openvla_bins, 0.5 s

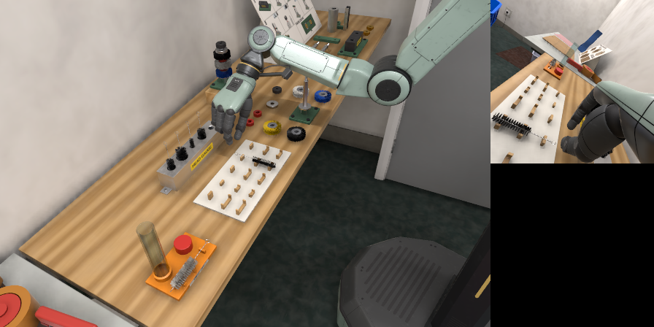R -32 -74 999, -7 84 54, -62 39 -68, 6, tips 19 39 149, 21 74 150, 8 53 89, -13 48 80. Base. Camera 684, -7 -74 -67

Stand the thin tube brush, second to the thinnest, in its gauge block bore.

129 137 137 102 156 95 12 128 128 128 128 128 128 128 128 128 128 128 128 128 128 128
